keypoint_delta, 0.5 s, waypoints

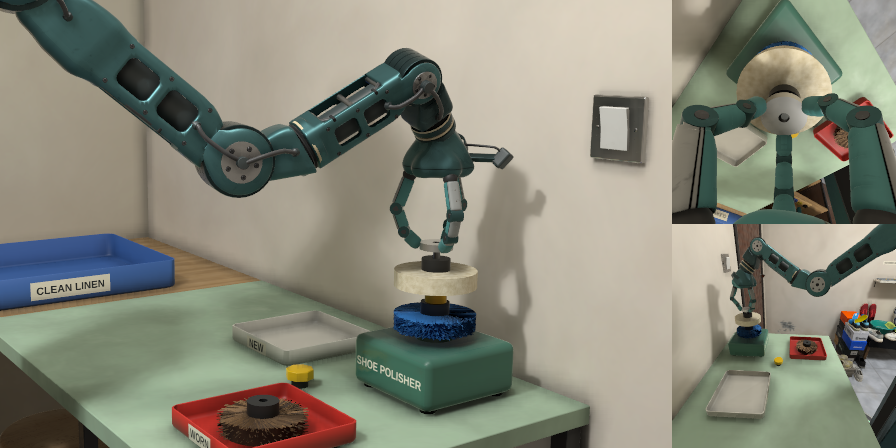R 146 254 1341, 0 100 0, -64 0 -77, 40, tips 0 -28 152, 25 14 151, -24 14 151. Base. Camera 479, 0 17 99, 100 -1 0

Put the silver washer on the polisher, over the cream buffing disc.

R500514500491500488510500511t500507498i492494497m508495497 B500500500
